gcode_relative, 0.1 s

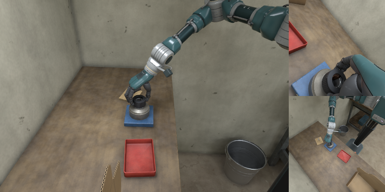R 551 -257 952, 0 -1 -100, 94 35 -1, 52, tips 15 13 124, 23 80 125, 6 80 125, -10 42 56, -22 42 51. Base. Camera 521 442 1486, 1 -81 -59, -100 -2 1

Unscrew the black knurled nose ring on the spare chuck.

G91 G1 X0.7 Y-0.4 Z0.2 A-0.4 B0.3 C5.0 S36.9
